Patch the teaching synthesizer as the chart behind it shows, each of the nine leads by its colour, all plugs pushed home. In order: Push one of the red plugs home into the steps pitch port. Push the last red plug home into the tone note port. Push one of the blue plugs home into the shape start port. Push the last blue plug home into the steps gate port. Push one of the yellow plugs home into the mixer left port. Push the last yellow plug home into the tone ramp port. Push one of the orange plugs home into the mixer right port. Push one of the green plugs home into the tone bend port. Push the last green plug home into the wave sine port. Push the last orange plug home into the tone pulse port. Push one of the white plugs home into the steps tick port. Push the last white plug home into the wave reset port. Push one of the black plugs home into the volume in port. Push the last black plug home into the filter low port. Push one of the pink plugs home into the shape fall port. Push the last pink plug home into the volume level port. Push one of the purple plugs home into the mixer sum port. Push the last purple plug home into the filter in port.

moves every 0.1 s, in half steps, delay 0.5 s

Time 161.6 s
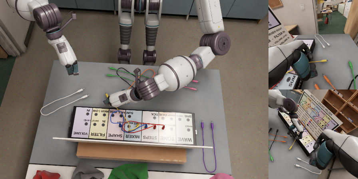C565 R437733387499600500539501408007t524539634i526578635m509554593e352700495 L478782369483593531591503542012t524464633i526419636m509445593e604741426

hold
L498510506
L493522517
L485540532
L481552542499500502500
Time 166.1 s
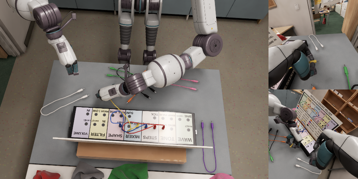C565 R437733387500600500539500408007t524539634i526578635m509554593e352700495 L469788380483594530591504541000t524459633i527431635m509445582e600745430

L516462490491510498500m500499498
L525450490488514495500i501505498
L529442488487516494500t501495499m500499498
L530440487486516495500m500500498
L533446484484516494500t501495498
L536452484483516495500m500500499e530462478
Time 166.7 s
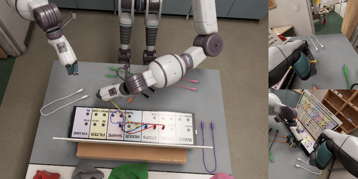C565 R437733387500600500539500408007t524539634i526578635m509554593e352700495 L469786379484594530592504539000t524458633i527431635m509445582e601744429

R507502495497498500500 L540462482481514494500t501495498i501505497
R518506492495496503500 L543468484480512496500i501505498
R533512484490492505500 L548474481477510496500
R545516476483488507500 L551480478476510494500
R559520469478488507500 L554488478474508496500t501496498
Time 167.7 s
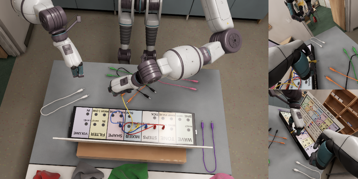C565 R443735383497600493544495410007t524539634i526578635m509554593e355706491 L490764370497600498599503514000t524458633i528431636m509444579e617729422

R596536451464502508500 L576502471463506500500
R595538450465504506500 L576504471463506500500t502495498
R595540450465504506500 L575504470463508500500
R595540450463506505500 L575504470463508500500
R593540449463506505500e618582505 L577504470462508501500
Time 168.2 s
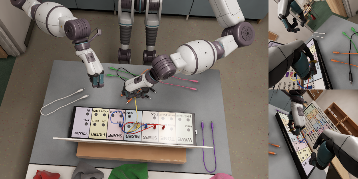C565 R466744369491593463551473418007t524539634i526578635m509554593e375734480 L509762361499594466600503505000t524458633i528431636m509444579e636724432

R595540450465508504500e622576509 L577502470462508501500
R595538450465510504500e633572513 L575498470463506502500i500505497
R590540452466510502500e639566518 L570498471465504504500
R580536458470510500500e627550519 L563496473469502502500t501494498
R564530466476510500500 L551496478475500502500t501493497i501506496
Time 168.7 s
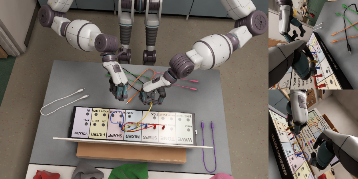C565 R489752356485579440550453427007t524539634i526578635m509554593e397754477 L526762353496580440600504498000t524458633i528431636m509444579e650721443

R544520477483508501500 L537512485480498501500t501494498i501505497
R525516487490504502500 L526532488486498501500t502495499i501504498
R509508492494502500500 L515548492489500501500t502494498i501505497
L505556497t502496498i501504498
L502552501t501495498
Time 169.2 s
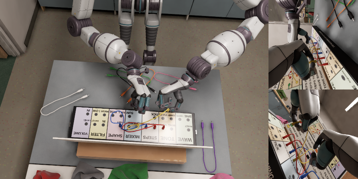C565 R514760341477557421544434440007t524539634i526578635m509554593e436772480 L547761343492554417600504492000t524458633i527432635m509444579e663715458

R499500502 L502536501
L500518500
hold
hold
hold
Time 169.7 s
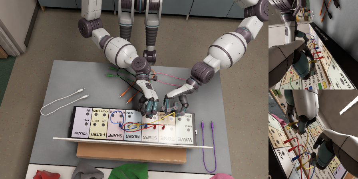C565 R519763338475551418543430443007t524539634i526578635m509554593e443774481 L552771341491546412600504492000t524458633i528431635m509444579e662720462

hold
L502502501502500501500
L502504501505500504500
L500506503506500508500
L499508502508500509500
L502514501
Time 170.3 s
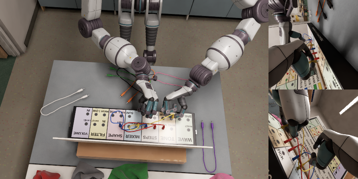C565 R518762338475551418543430443007t524539634i526578635m509554593e443774481 L552774341492546412600504493000t524458633i528431635m509444579e661721462

L502516501503500503500
L500516503
L500510500
hold
hold
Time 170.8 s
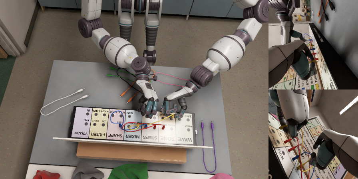C565 R518762338475551418543430443007t524539634i526578635m509554593e443774481 L552775341489549414599510493000t524458633i528431635m509444579e662719461

L500502500
hold
Lt502494498i500505497
L500504500t503491497i501508496m500500501
L501506498t503489496i502510495
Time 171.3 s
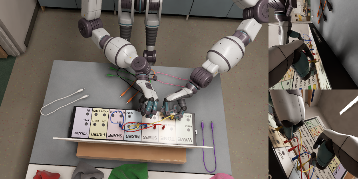C565 R518762338475551418543430443007t524539634i526578635m509554593e443774481 L552778342489550414599510493000t524458633i528431635m509444579e662719461

L501508498t503488495i502511494
L501512498t503488494i502512493m500500499
Lt503487494
hold
hold
L500502500t503491496i502510495
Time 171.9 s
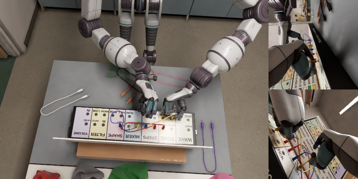C565 R518762339475551418543430443007t524539634i526578635m509554593e443774481 L552779342489550414599510493000t524457633i527431635m509444579e662720461

L500500500t501497499i501504499
L501494498t500501500i500499500
L500488497
L500480494t500500499
L501478496t500501499i500499499
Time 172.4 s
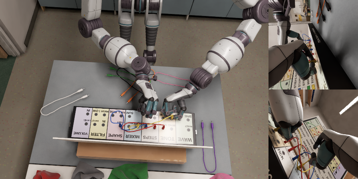C565 R518763339475551418543430443007t524539634i526578635m509554593e443774481 L552780341489550414599510493000t524457632i527431635m509444578e662720461

L501486498t500503500i500497500
Li499497500
Lt500501500i499496500m500501506
Lt500499500m500502509
Lt500496501i500502501m500501513
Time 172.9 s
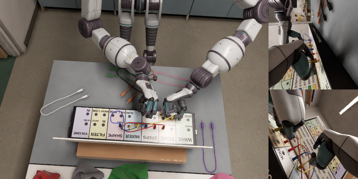C565 R518762338475551418543430443007t524539634i526578635m509554593e443774481 L552777341489550414599510493001t524459633i527430635m509444578e662718460

L500500497t501494501i501504501
Li501505500
Lt500496500i500506500
Lt500501500i500505500
L500502500t501495497i501505497m500500499
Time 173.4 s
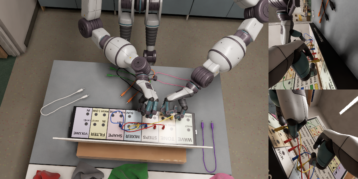C565 R518762338475551418543430443007t524539634i526578635m509554593e443774481 L552776341489550414599510493004t524460633i527425635m509446586e662718460

L501506498t502487493i503511492m500500496
L503512500t503481489i504515489
L506518500t503480490i503518489m500500496
L507526501t504480490i504519489m500500496
L507528501t504481490m500500496
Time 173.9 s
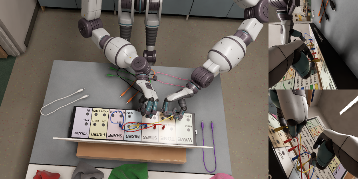C565 R518762338475551418543430443007t524539634i526578635m509554593e443774481 L552776341489550414599510493000t524456634i527432636m509446593e662718460

L507528501m500500496
Lm500500496
hold
Lm500500496
L506518500
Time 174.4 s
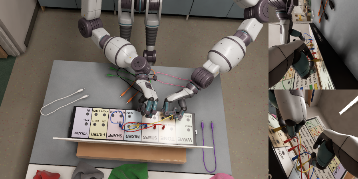C565 R518762339475551418542430443007t524539634i526578635m509554593e443774481 L552777340488550414599511493000t523452632i528432634m509446587e662718459

L503510500t504488493i503513492m500500501
L500502500500500500500t502499499i500501498m500500507
L500502500t501507501i499492500m500502510
L500500503t501508502i499490501m500501509
L501492508t501509502i499491502m500499506
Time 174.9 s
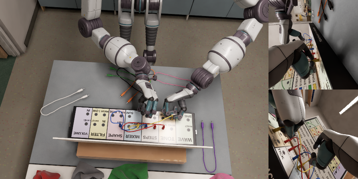C565 R518763339475551418542430443007t524539634i526578635m509554593e443774481 L552778341488550414599511493000t523452632i527432634m509446581e662718459

L502482515t500504501i499496501
L503472524t500501500i499500500
L502464528t500499500i500501500
L503452532
L503446532i500501500
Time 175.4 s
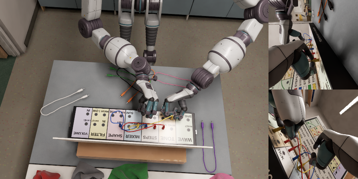C565 R519763338475551418543430443007t524539634i526578635m509554593e443774481 L552778341488550414599511493004t524459633i527423635m509447591e663718460

L503456527
L501472517
L501488508
hold
hold
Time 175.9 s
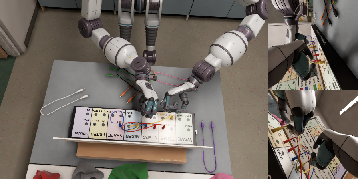C565 R518762338475551418543430443007t524539634i526578635m509554593e443774481 L553768348489550414599511493007t524461634i526422636m509446592e667716467

hold
R490498505503498500500t500498500i500502500 L503498503503498500500t500502500i500498500
R479494511506496500500t500496500i500503500 L505494504506494500500t500504500i500496500
R462486519513494501500 L508486509511488499500t500503500
R445480529518492500500 L509482514518484497500
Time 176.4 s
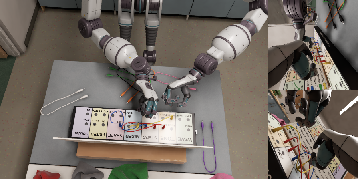C565 R518762338475551418543430443007t524539634i526578635m509554593e443774481 L553762351488550414599511493007t524461634i526422635m509446592e669714469

R426470539524490500500e383460488 L514476518521478497500e494520516
R414466547530490497500e363444483 L515474519524476500500e494522513
R405464550534490498500e362432485 L517472520526474501500e495514506
R405462550535490496500e368424490 L518470519526474501500
R407462551535492496500e375418494 L520470520526474501500
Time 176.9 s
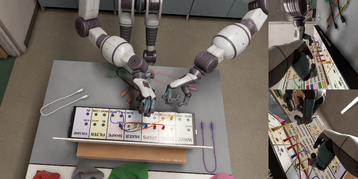C565 R513761341477556421545434440011t524536634i526581635m509554593e431771481 L555761353494555417599511500012t524464633i526419635m509446593e669716471

R407464551537494495500e382412498 L521474518526474504500
R404462551537496495500 L520472517524474506500
R403460550538496493500 L520470517526474507500
R404464549538498493500 L520472517526474507500
R404464549536500492500 L520474517525472508500
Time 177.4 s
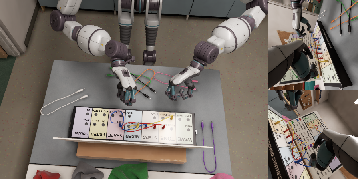C565 R492753353484574434549448430012t524535634i526581635m509554593e403758479 L560755358508571430597509521012t524464634i526419636m509446593e668718472

R407464548538502491500 L520472517523472510500
R408466547536504492500 L522470517523474510500
R415468542534508492500 L522472517523474513500
R424472537529512491500 L524474518522474514500
R435476531526514491500 L525474517521474516500
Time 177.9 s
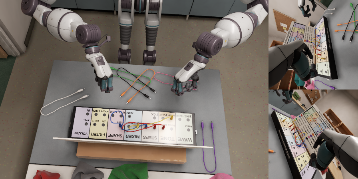C565 R468744368490591460551470419012t524535634i526581635m509554593e374734482 L565748364518585451589507545012t524464634i526419636m509446593e668716470

R445480526521512492500 L525474517519474514500
R460488518515510495500 L524474518521472516500
R475494510510508498500 L522474517520474517500
R489496504 L521478516515476516500
L521482513512478513500
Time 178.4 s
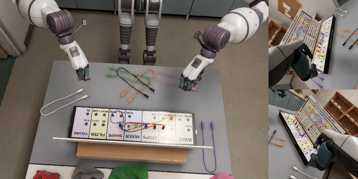C565 R443736382497599490545493411012t524535634i526581635m509554593e355707492 L572740370516596477573505568012t524464634i526419636m509446593e670712470

L515486510509484511500
L508490507506492508500
L503496503
hold
hold
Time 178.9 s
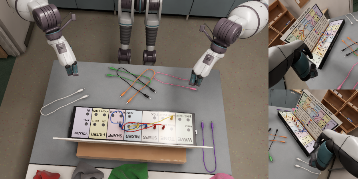C565 R436733386500600500538500408012t524535634i526581635m509554593e352701495 L577734375504600495555502583012t524464634i526419636m509446593e674707474

R500500500501496498500 L494502495498502499500
R502498501501490498500 L485504490498504499500
R503498500501480498500 L469510478496508499500
R504498498501472498500 L455516466491514498500
R504498498501466498500 L440520453487520497500
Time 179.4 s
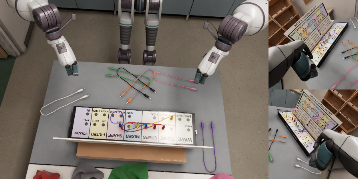C565 R436733386500600500538500408012t524535634i526581635m509554593e352701495 L579732377499600499550501586012t524464634i526419636m509446593e675705475

R506496500500462497500 L428522445487524497500
R506494500501460496500 L421526441486526498500
R506494500503460497500 L420526440483526498500
R506496500503462497500 L420526440482526500500
R507496501504462498500 L421524438483526501500
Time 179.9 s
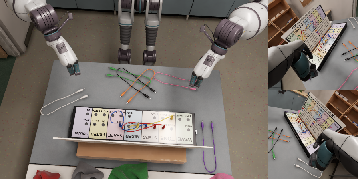C565 R437733386500600501551501414012t524535634i526581635m509554593e352700494 L573734372500600495556504583012t524464634i526419636m509446593e670712469

R507496501504462498500 L420526440483526501500
R507496498503462497500 L421528438482526503500
R507496498501462498500 L421528438482524505500
R507496501503460500500 L422526440482524505500
R507494501503460500500 L422524440483524504500
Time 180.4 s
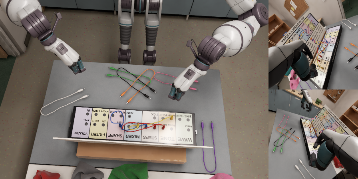C565 R439732387502600502580500440012t524535634i526581635m509554593e354703488 L551741354500598481575513565012t524464634i526419636m509446593e651726451

R506494500506462500500 L424526438485524505500
R507496498506462500500 L424526438485524508500
R508496499504462501500 L430528441485524508500
R508496499503462500500 L440522450488520508500
R507496501503460500500 L452516461489514506500
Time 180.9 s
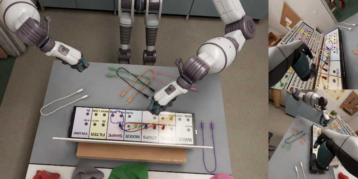C565 R440730387501600504595500469012t524535634i526581635m509554593e358707481 L531747339493595468586522546012t524464634i526419636m509446593e638732441

R507496501504460501500 L467512474493510505500
R510494501503462503500 L481508486495506503500
R511494499503462503500e513478455 L494502492
R513496501504462501500e501456456
R513496501504462501500e501448456
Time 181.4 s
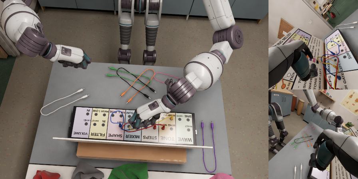C565 R442729387500600507600499508012t524535634i526581635m509554593e365711467 L510753322480589460593531522012t524464634i526419636m509446593e619734428

R514498502506462502500e506452454
R518496500505462504500e511452451
R523498501506462505500e515454449
R527498503506462505500e519452448
R530498502506462505500e522452448
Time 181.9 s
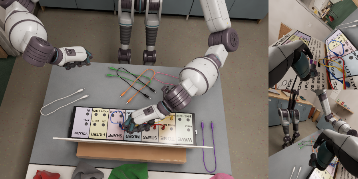C565 R445728387497600508592500540012t524535634i526581635m509554593e368707457 L506754319477587457593533517012t524464634i526419636m509446593e617735427

R531498504508462507500e526450446
R533500502506462508500e530450444
R534500503506462508500e533448447
R536500505506464508500e536446447
R534498503503464508500e541442448
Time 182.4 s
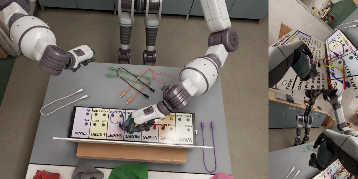C565 R449727388490599511572500570012t524535634i526581635m509554593e371694444 L506754319477587457593533517012t524464634i526419636m509446593e617735427

R534500503503462508500e543440448
R536498505503462508500e548438449 L500500500
R537500506502462510500e551436451
R536500505502462510500e554432454
R536500505502462510500e558430455
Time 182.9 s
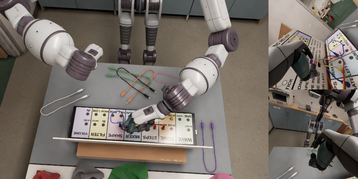C565 R458727389479597511543499590012t524535634i526581635m509554593e380680430 L506754319477587457593533517012t524464634i526419636m509446593e617735427

R534500506501462508500e561428458
R534500506499462510500e564424463
R534498506499462510500e569422467
R534498506498462509500e575420470
R535500509498464509500e578420475
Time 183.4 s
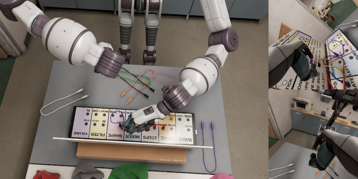C565 R467727390467594503506499600012t524535634i526581635m509554593e396660415 L506754319477587457593533517012t524464634i526419636m509446593e617735427

R533500508498464509500e582420479
R533498505495462509500e583426485
R532504506496464507500e576444487
R529506507496468507500e560466489
R524512506496472507500e550488488
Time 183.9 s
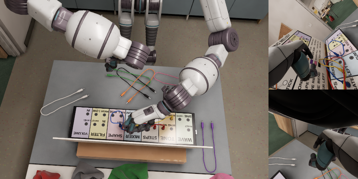C565 R475727391460591489471498596012t524535634i526581635m509554593e415640406 L506755319477587457593533517012t524464634i526419636m509446593e617735427

R522522506496476505500
R522532506496480505500
R520540504496482505500
R519546503496486505500e529540483
R517554505496488505500e527550484
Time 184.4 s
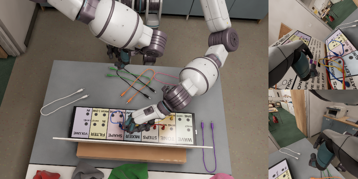C565 R483728392459587474444498583012t524535634i526581635m509554593e431627403 L506754319477587457593533517012t524464634i526419636m509446593e617735427

R517566505496490505500e533552484
R517576502495492503500e540552485
R517592505496496502500e541564483
R517602505496498502500e543574484
R514600502497498503500e542574489
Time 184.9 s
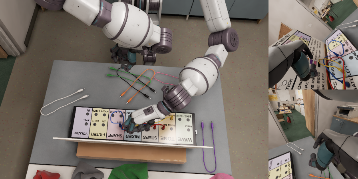C565 R489738393460584463429498571012t524535634i526581635m509554593e442636398 L506754319477587457593533517012t524464634i526419636m509446593e617735427

R510564501
R504522501498500499500
hold
hold
hold
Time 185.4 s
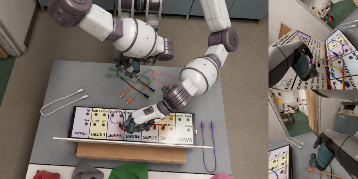C565 R493759393460582459426498568012t524535634i526581635m509554593e452649395 L506755319477587457593533517012t524464634i526419636m509446593e617735427

hold
R506548500499500502500
R513594501497500503500e524590500
R514610505497500503500e521618503
R514592502496498505500e522594506
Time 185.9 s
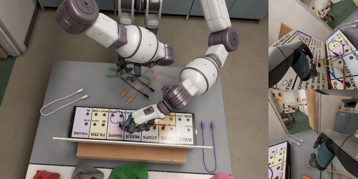C565 R494767394459581458426498567012t524535634i526581635m509554593e455656394 L506754319477587457593533517012t524464634i526419636m509446593e617735427

R510568504e523560507
R507544504e517534505
R504520501498500499500
hold
hold
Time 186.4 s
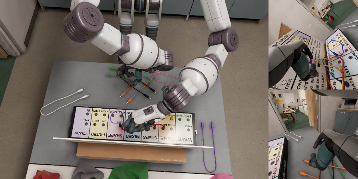C565 R496782394458580457426497568012t524535634i526581635m509554593e458671394 L506755319477587457593533517012t524464634i526419636m509446593e617735427

hold
R494506495
R486512488
R477522477e469530508
R471530469e460540510
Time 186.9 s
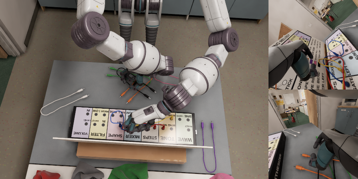C565 R498792394457579456426498567012t524535634i526581635m509554593e462680395 L506754319477587457593533517012t524464634i526419636m509446593e617735427

R470532471
R479526476
R488520484
R494518492
R497518497e495518506
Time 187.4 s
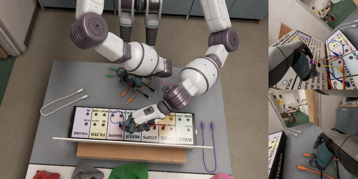C565 R496795391457579456426497567012t524535634i526581635m509554593e459682396 L506754319477587457593533517012t524464634i526419636m509446593e617735427

R498518499e491524508
R496516499e493520505
hold
Rt497498502i499501501
Rt496498502
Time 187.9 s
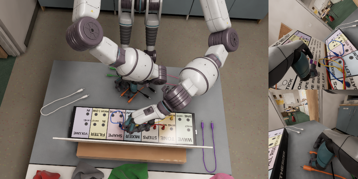C565 R491801386457579456426498567011t525536633i526581635m509554593e455688398 L506754319477587457593533517012t524464634i526419636m509446593e617735427

Rt495498503
Rt497502502i499498501
R496512499t498503501i500496501
R496510499
Rt497503501i500496501
